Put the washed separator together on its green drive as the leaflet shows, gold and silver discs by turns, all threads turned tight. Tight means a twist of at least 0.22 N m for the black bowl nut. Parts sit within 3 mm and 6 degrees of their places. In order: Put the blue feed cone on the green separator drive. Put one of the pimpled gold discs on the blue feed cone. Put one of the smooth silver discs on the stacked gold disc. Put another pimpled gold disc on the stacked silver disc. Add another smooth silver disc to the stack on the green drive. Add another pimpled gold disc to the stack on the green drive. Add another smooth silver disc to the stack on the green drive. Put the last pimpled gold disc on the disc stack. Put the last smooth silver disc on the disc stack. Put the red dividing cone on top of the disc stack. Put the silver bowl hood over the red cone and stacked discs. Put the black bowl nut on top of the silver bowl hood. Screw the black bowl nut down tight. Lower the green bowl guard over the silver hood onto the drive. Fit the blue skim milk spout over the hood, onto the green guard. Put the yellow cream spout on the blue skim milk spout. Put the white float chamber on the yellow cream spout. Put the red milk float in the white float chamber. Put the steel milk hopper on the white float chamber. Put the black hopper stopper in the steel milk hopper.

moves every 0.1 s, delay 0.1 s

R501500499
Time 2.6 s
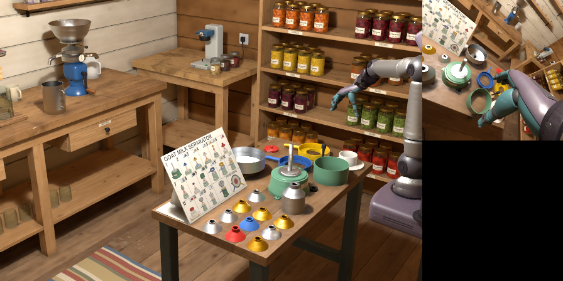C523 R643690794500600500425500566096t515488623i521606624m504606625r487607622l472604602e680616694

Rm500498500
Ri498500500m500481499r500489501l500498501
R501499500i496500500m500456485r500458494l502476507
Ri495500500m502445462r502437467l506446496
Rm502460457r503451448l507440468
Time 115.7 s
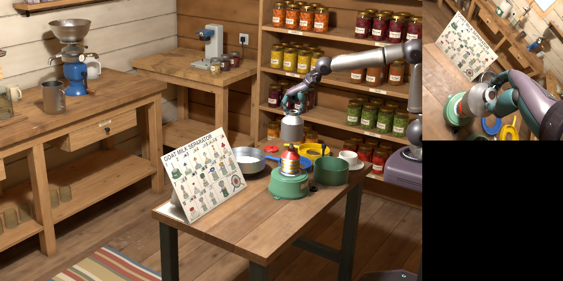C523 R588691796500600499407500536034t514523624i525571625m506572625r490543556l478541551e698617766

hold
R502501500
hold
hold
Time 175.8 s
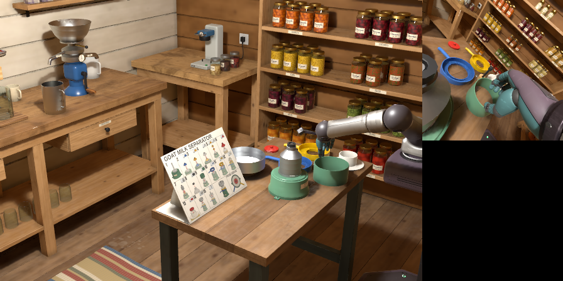C523 R626745806507596528524471593032t515525624i521571625m504572625r488569622l472571609e668665702

R522541504504497499500t500504500i500497500
R511529502502499499500t500499500i500499500m500499500
R503516500501500500500
R501506500i500501500
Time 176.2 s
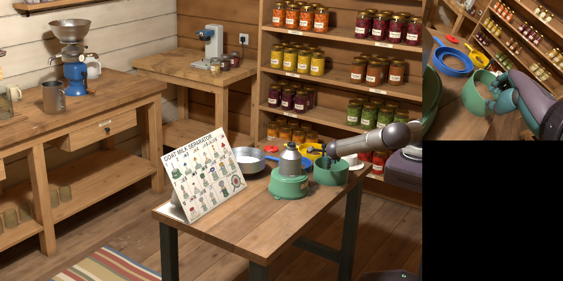C523 R635761808507594535519465592020t515531624i521565625m504566625r488566622l472568609e667678697

hold
hold
R500508501
R500517501
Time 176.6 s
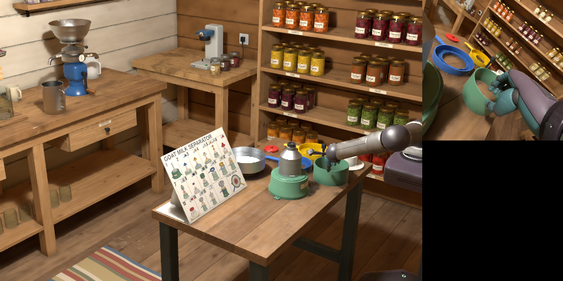C523 R635762808507593535519464591023t515528624i521566625m504566625r488566622l472568609e667680697

R500523501
R501521500
R502513500
R501506500
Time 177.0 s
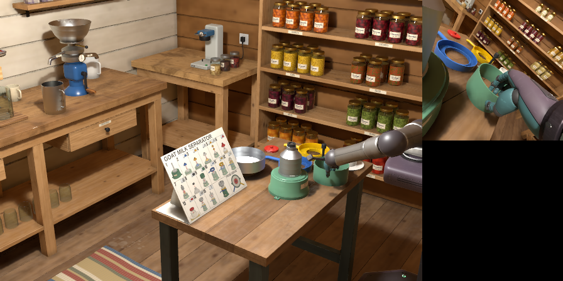C523 R635770808507593535519464591023t515528624i521566625m504566625r488566622l472568609e664685697

hold
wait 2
Rt500504500i500495500m500495500r500495500l500495500
hold
Rt500504500i500495500m500495500r500495500l500494500
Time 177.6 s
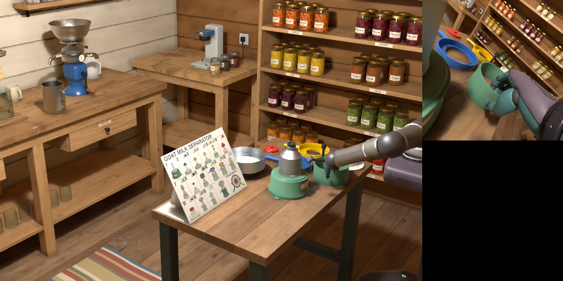C523 R635771808507593535519464591022t515528624i521565625m504565625r488565622l472567609e664686697

Rt500503500i500495500m500495500r500495500l501500500
Rt500503500i500495500m500495500r500495500l500501500
Rt500503500i500495500m500495500r500495500
Rt500503500i500494500m500495500r500495500
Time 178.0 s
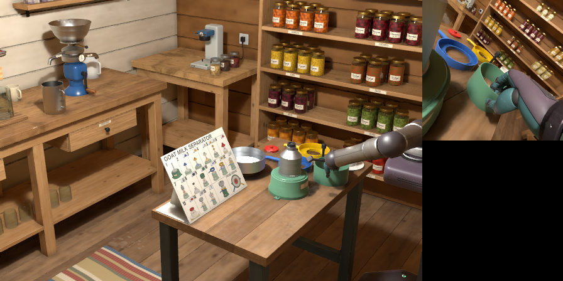C523 R635771808507593535519464591009t515534624i521558626m504557625r488558622l472564610e664686697

Rt500504501i500499500m500495500r500495500
Rm500496500r500496500
Rt500502499i500496499m500499499r500494500l500499500
Rt500508497i500492498m500499499r500498499
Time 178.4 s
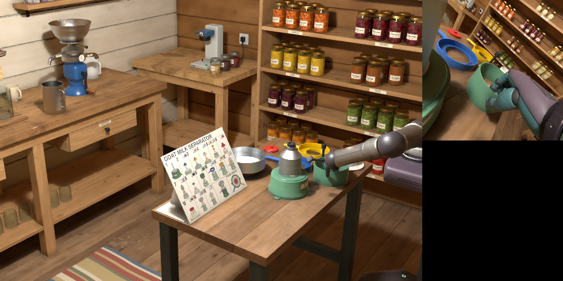C523 R635771808507593535519464591003t515536625i521556626m504552626r488553622l472565610e664686697

Rt501514494i499489496m500497498r500497498l500498500
R501497500t501517493i499490496m500497498r501497498
R501485500t501517494i499489496m500496498r501498499l501498499
R500468500
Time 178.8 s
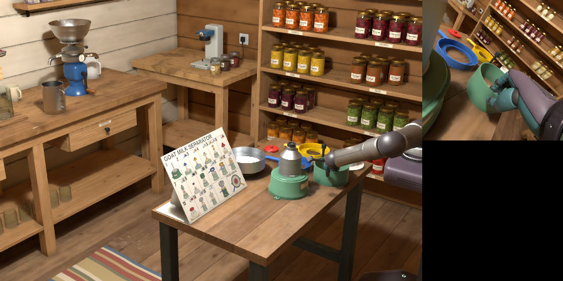C523 R635771808507593535519464591000t515537624i521553625m504551624r487551622l472563610e664686697

R493449496
R486434492r500498499
R479427488
R477425487
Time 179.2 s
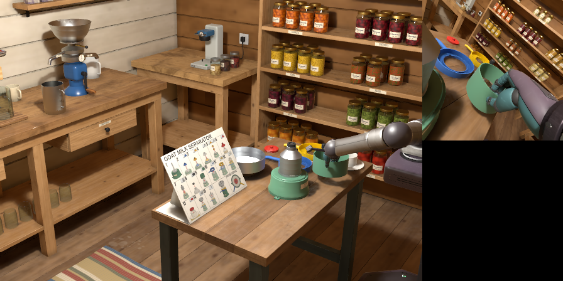C523 R632755806507594535519465592000t515537624i521553626m504550624r488552622l473562609e669675697

R476425487
R475425487
R474427486
R471429484
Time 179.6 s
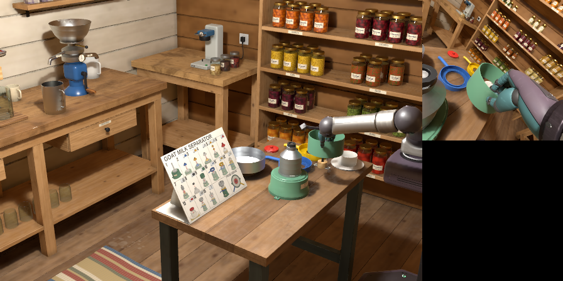C523 R623728801507594534519465592000t515537624i521553626m504550624r488552622l473562609e677661699

R463437480
R453447475
R443464469
R437481466
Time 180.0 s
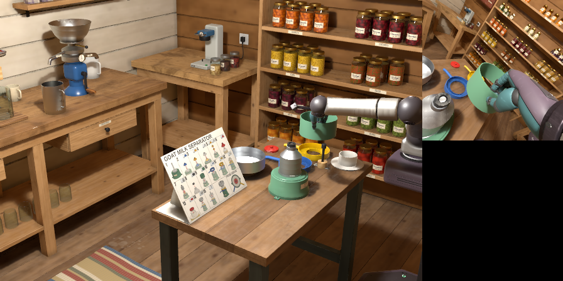C523 R610704794507594535520465591000t515537624i521553626m504550624r488552622l473562609e678655703

R437500465500499500500
R442513469
R459521478
R477523488
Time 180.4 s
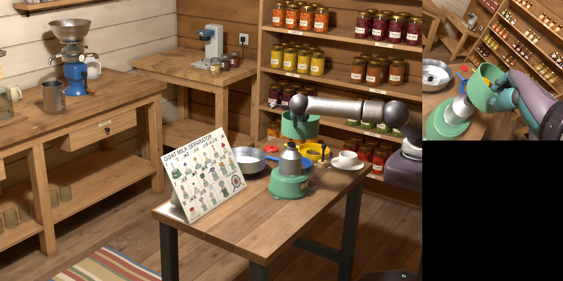C523 R587701782507593535519464591000t515537624i521553626m504550624r488552622l473562609e665662708

R492517495
hold
hold
hold
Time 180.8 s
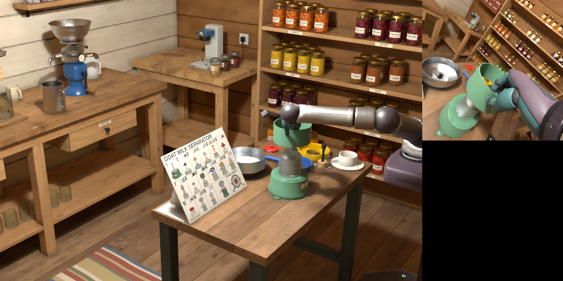C523 R581708778507593535519464592000t515537624i521553626m504550624r488552622l473562609e660667709

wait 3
Rm501498499r500497499l500501500
hold
hold
R502512502501500499500
R502526503502500498500
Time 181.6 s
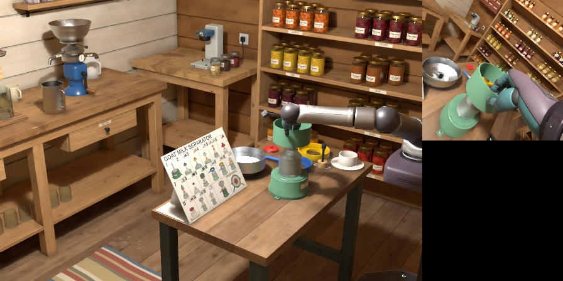C523 R581708778507594535519465592000t515537624i521553626m505551624r487552622l473562609e660667709

R502540502
R501547501
R502550500
R502551500501500500500
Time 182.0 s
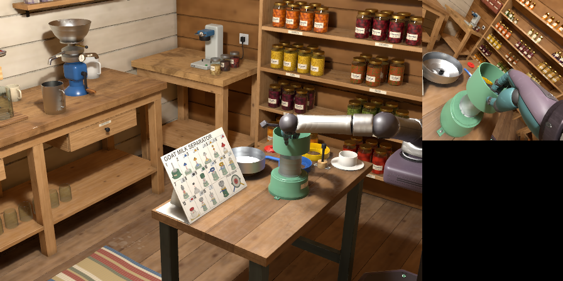C523 R581720779509593536518463591000t515537624i521553626m505551624r487552622l473562609e658673707

R502550501
R501548500
R501540500t500516494r501496498
R502529500
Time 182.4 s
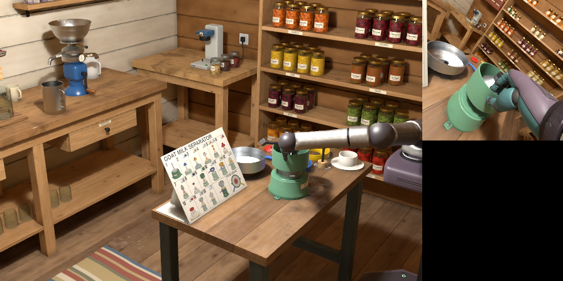C523 R581739779509593537518462591000t515537624i521553626m505551624r487552622l473562609e656682706

R502520500e498515498
R502514500
R501508500
hold
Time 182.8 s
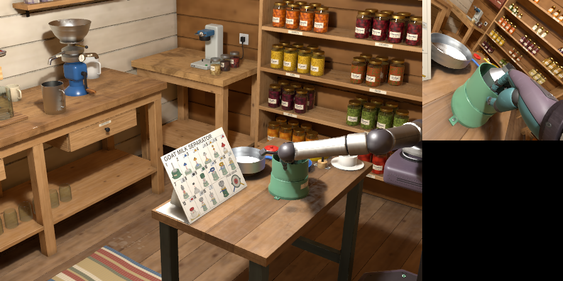C523 R581749779509593537518462591000t515537624i521553626m505551624r487552622l473562609e655687705

hold
hold
Rt500508497i500495498m500499499r500498499
Rt500499500i500499500m500499500r500500501
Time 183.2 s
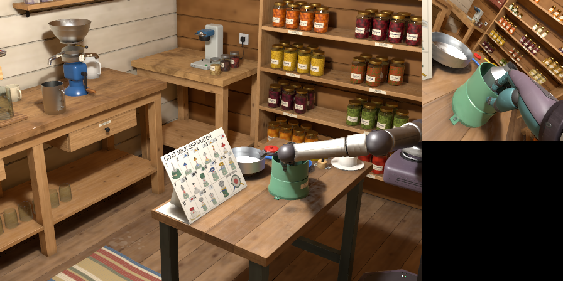C523 R581749779509593537518462591000t515537624i521553626m505551624r487551622l473562609e655688705

R502498500t500498500i500502500m500502500r500502500l500502500
Rt500496500i500504500m500505500r500505500l500504500
Rt499491500i500511499m500513500r500510500l500511500
R501496500t499490500i500512499m500513501r501508499l500507500
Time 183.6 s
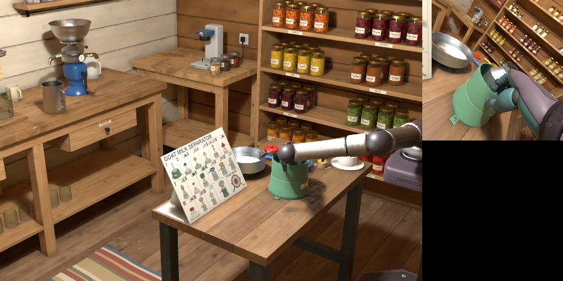C523 R581749779509593537518462591005t516534624i521555626m505553624r487554622l472564609e655688705

R501485500499500500500t500496500i500508500r500509500l500502500
R502469502m499509502r500506500l500497500
R502449504496498501500m499508502
R502434505494495502500
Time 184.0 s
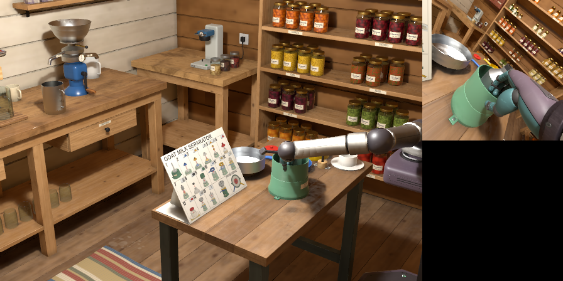C523 R581745779509593536518463591023t515527624i521566626m504564625r488565622l472570609e655685705

R505427513491494502500m501500500
R508430526490493502500m500498499
R512449546489492501500
R514471563489492501500m500499500e503458531
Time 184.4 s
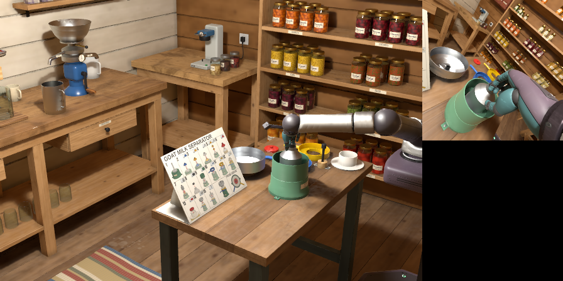C523 R582721783505596528512472595024t515528624i521566626m504567625r488566622l472568609e660666709

R516495572488491501500e495467537
R516513574487491501500
R516527571487491501500
R516537568487491501500
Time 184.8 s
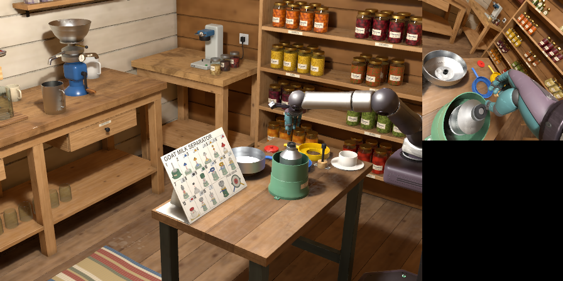C523 R586716806502599513502487599024t515528624i521566626m504566625r488566622l472568609e660652722

R515543565487490500500
R514546563487490500500
R513548562487490499500
R513549561487491499500
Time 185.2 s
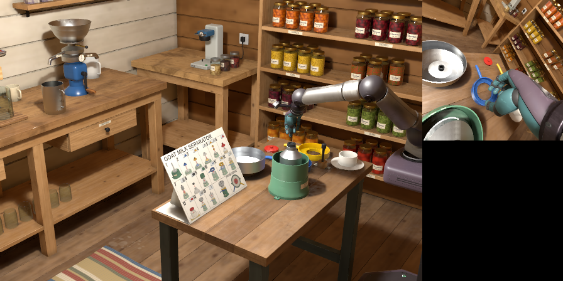C523 R591730830502600496490504599024t515528624i521566626m504566625r488566622l472568609e653647744

R513550561487491499500
R513550561488492499500
R513550561489492499500
R512550560489493498500
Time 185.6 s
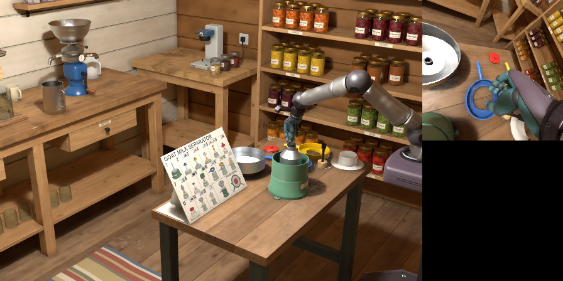C523 R596748852505598481479520596024t515528624i521566626m504566625r488566622l472568609e648650773

R512548555491494498500
R510545547493495499500
R507538530495497500500
R504529515497498500500
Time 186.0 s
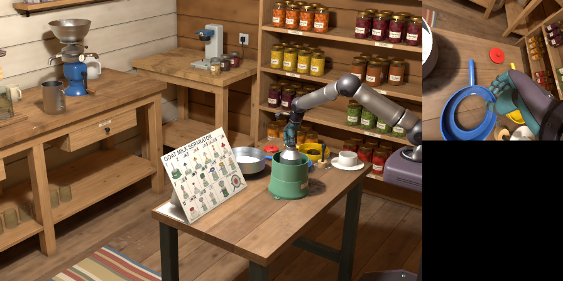C523 R600765872510595470472532591024t515528624i521566626m504566625r488566622l472568609e647663798

R502517503
R501507500
hold
hold
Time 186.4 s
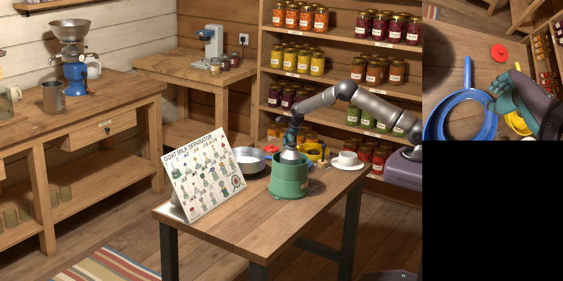C523 R601773875511594467470535589024t515528624i521566626m504566625r488566622l472568609e647669804

hold
R501508500
R501515499e495512501
R501520499e494515502
R501518500
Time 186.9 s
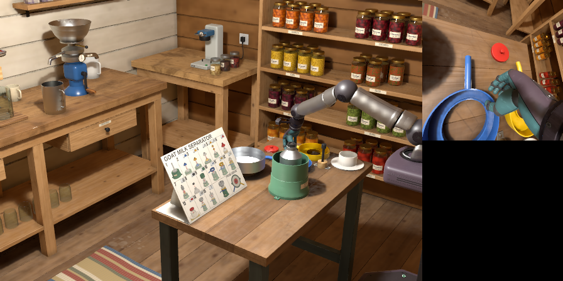C523 R601776875511594467471535589024t515528624i521566626m504566625r488566622l472568609e646671804

R501512500
hold
hold
hold
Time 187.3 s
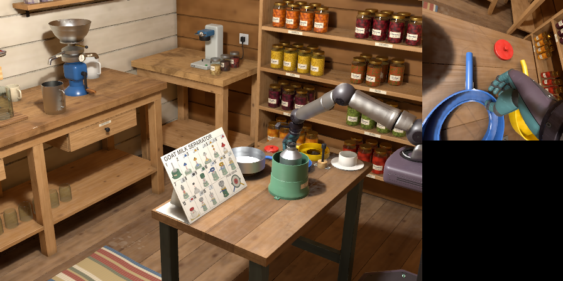C523 R600781875511594467471534589024t515528624i521566626m504566625r488566622l472568609e645674805

Rt500505500i500494500m500495500r500495500l500495500
hold
Ri500494500m500495500r500495500l500495500
Rt500504500i500494500m500495500r500494500l500496500
Rt500504500i500494500m500495500r500495500l500496500
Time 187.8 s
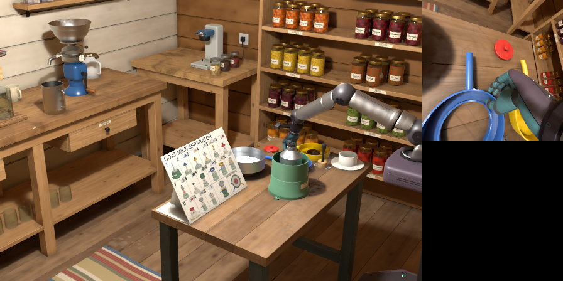C523 R600781875511594467471534589014t515532624i521560626m504561625r488561622l472563609e645674805

Rt500504500i500493499m500494499r500494500l500496500
Rt500504500i500493499m500494500r500494500l500496500
Rt500502500i500498499m500495500r500495500l501496500
Ri499498499m500501500r500494500l501493500
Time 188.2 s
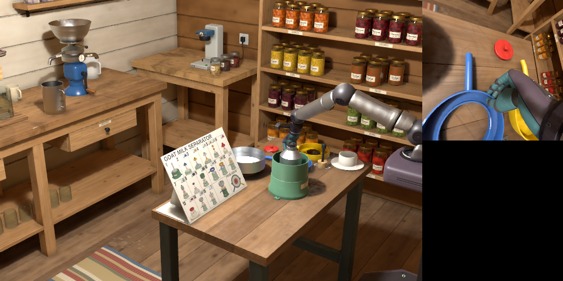C523 R600781875511594467471534589004t515536625i522554626m504554625r488554622l472558609e645674805

Rt500508497i499495498m500501499l500494500
Rt501514495i499492497m500499498
Rt501517493i499490496m500497498
R501497500t501515495i499489496
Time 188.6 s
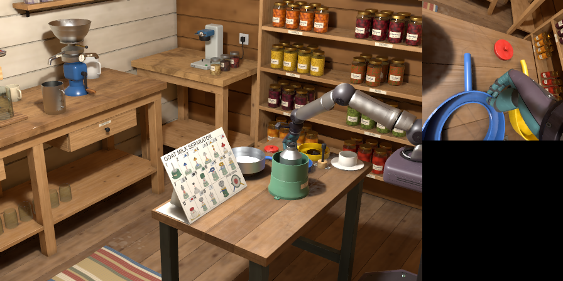C523 R600781875511594468471534589001t515538624i521554626m504553624r487548622l472551609e645674805

R500485499500498500500m500497499r500498499l500499500
R497469499500494500500
R490452496500485501500
R484441494500477500500
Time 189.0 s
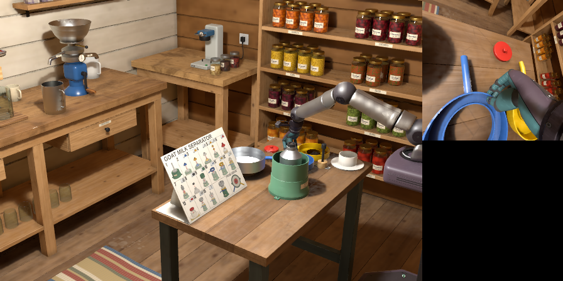C523 R600776875512594468468534588000t515539624i521554626m504553624r487548622l472550609e646671804

R480438491500471500500
R480440488499469500500
R481445484499468500500
R481448479499469500500
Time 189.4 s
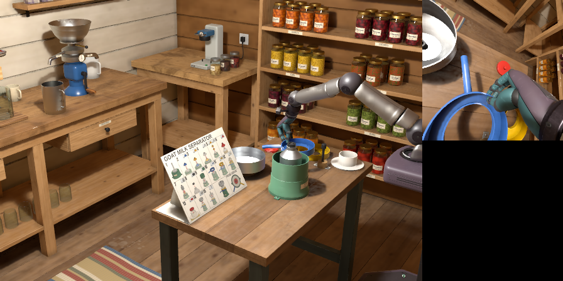C523 R594756872521594474442534574000t515539624i521553626m504553624r487548622l472550609e651661804

R482452472500469500500
R481455465500469500500
R482460458500469500500e505484487
R483464453499469500500e504485485
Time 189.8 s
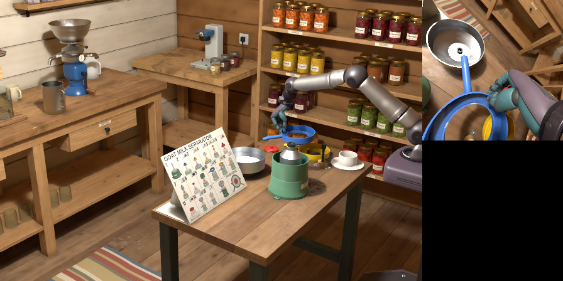C523 R587738863530594484418534545000t515539624i521553626m504553624r487548622l472550609e656653802

R484468448499469500500
R486471444499469500500
R487474441499469500500
R489476440499469500500
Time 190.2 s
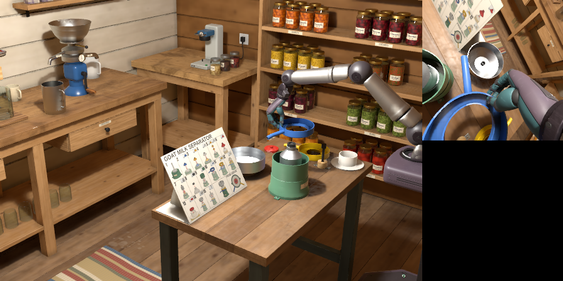C523 R580726846534594497407534510000t515539624i521553626m504553624r487548622l472550609e658647796

R492477439500469500500
R494477437500469500500
R496478436500468500500
R497480435499468500500
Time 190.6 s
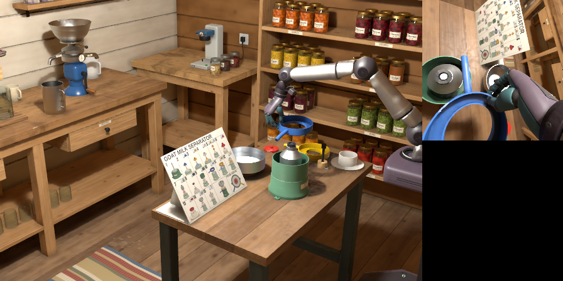C523 R577718824533594510410534473000t515539624i521553626m504553624r487548622l472550609e660641789

R498482433499469500500
R500486431499470499500
R501498432500471500500
R502511437500472500500
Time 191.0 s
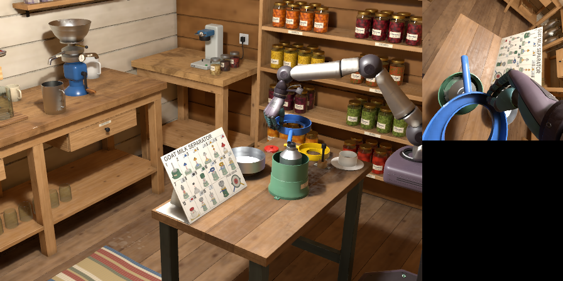C523 R575711800526594522428534440000t515539624i521553626m504553624r487548622l472550609e662637783

R504521455500478500500e495502487
R505522475499485499500
R505515491
hold
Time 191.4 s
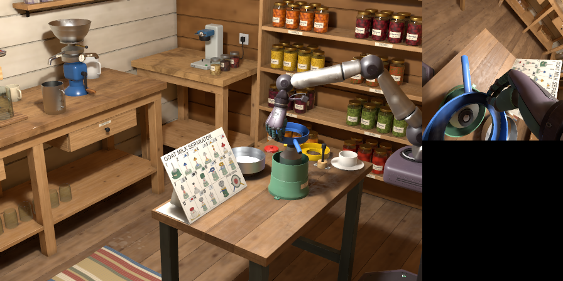C523 R575717782519594529448535422000t515539624i521553626m504553624r487548622l472550609e661637778

R502500500500500501500
hold
hold
hold
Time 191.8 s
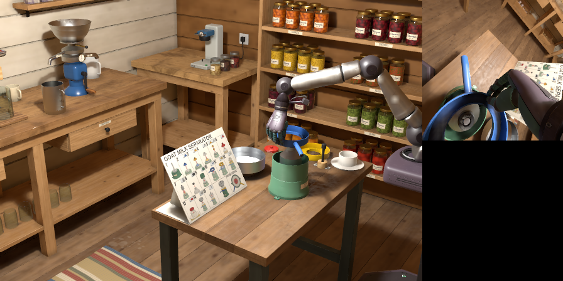C523 R576719781518594529450534420000t515539624i521553626m504553624r487548622l472550609e661637778

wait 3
R502501500499505498500
R502505500498509497500
R501514500498509497500
R501523500499506498500
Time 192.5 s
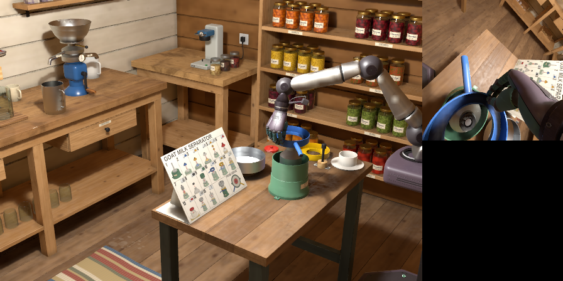C523 R576720781521594527446534423000t515539624i521553626m504553624r487548622l472550609e661637778

R501533500
R502537500
R501531500
R502523500
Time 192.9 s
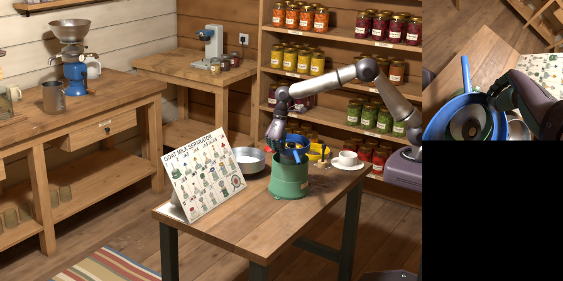C523 R576730781525594524443534425000t515539624i521553626m504553624r487548622l472550609e658640779

R501515500
R502513500
R502511500
R501510500
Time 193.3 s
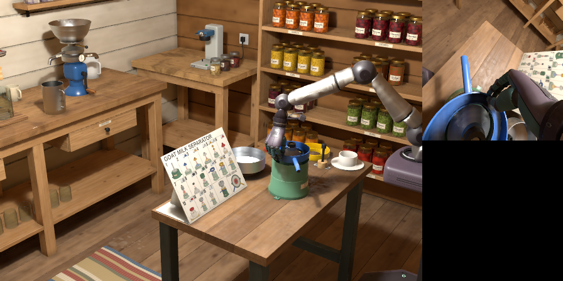C523 R576738781524594524443534425000t515539624i521553626m504553624r487548622l472550609e656643780

hold
R501502500
hold
hold
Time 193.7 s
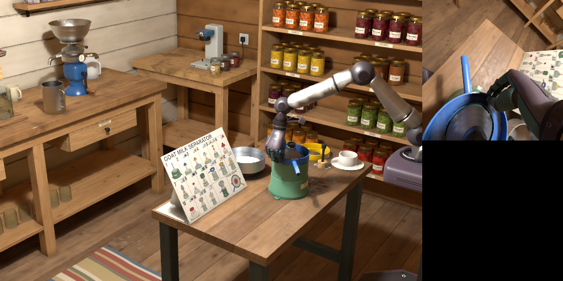C523 R576741781524594524443534425000t515539624i521553626m504553624r487548622l472550609e655644780

Rt501507498i500494498m500499500r501500500
R502498500t499500500i500499500m500499500r500499500
Rt500498500i500502500m500502500r500502500l500502500
R502497500t500496500i500504500m500505500r499505500l500505500
Rt500491499i500512499m500510500r500514500l499513500
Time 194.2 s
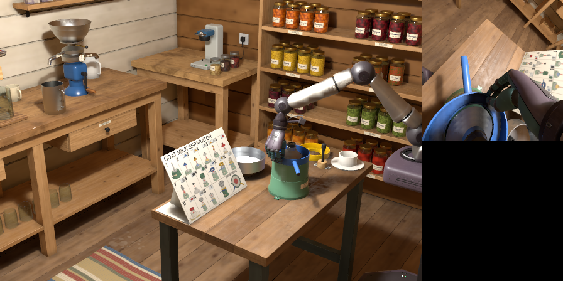C523 R576741781524594525443534425002t515536625i521554626m504553625r487548622l472551609e655643780

R501495501t500491500i500512500m500511501r500518501l500514500
R501485501t500494500i500508500r501512500l500509500
R502471502t500498500i500502500l501506500
R505452506500499500500r500501499
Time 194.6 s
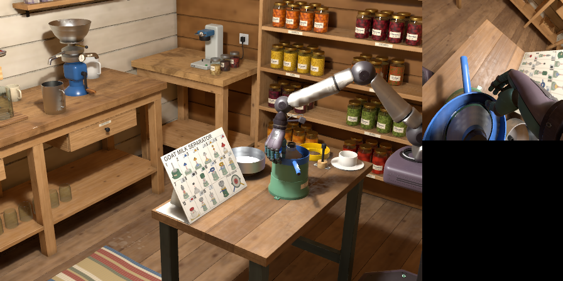C523 R576739781524594525443534425023t515528624i521566626m504565625r487565622l472565609e655643780

R510440515500497500500l501503500
R518444532500496501500
R527460550500496501500e522485513
R533482562500496500500
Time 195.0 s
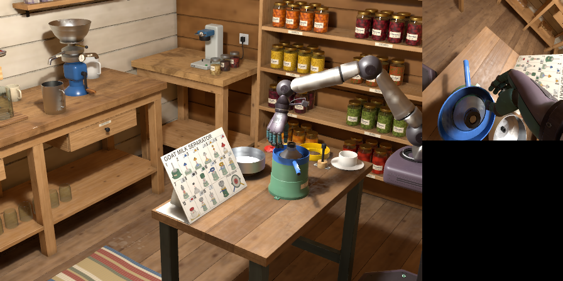C523 R579720786523594525445534424023t515528624i521566625m504566625r487566621l473568609e662637781

R536499566500496500500
R536513566500495500500
R536520566501495500500
R535526564501495500500
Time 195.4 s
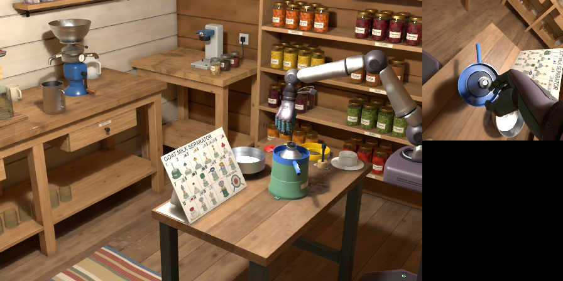C523 R590718810521594527449534421023t515528624i521566625m504566625r487566621l473568609e669634788

R534530563501495501500
R534533562500494501500
R534534562500494501500
R534535561501494500500e500519532
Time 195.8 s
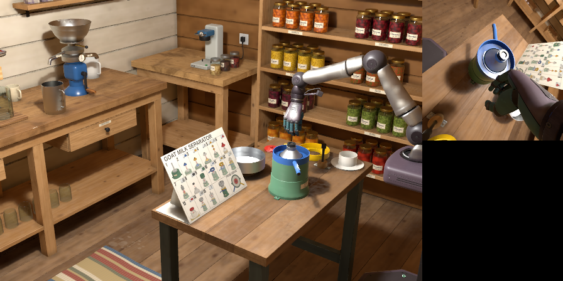C523 R602728833518594528454534418023t515528624i521566625m504566625r487566621l473568609e671637799

R533535561501495501500e500522532
R533535560501495501500
R532537560501496501500
R530544555501496500500
